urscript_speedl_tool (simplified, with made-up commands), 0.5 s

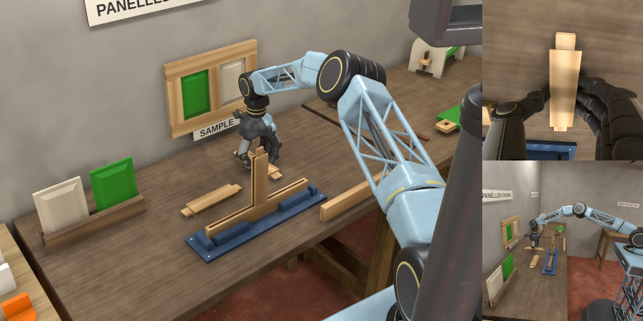R 39 938 1394, 1 100 1, 75 -2 66, 44, tips 0 -34 175, 30 34 178, 0 34 177, -30 34 178. Base. Camera 1814, -1 56 83, 100 1 0

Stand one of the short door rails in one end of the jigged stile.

speedl(in_tool([0.038, -0.079, -0.093, 0.14, 0.30, 0.01]), a=5)
rq_move(206)
set_thumb([0.000, 0.000, 0.000])
set_index([0.000, 0.000, 0.000])
set_middle([0.000, 0.000, 0.000])
set_ring([0.000, 0.000, 0.000])
set_base([0.000, 0.000, 0.000])
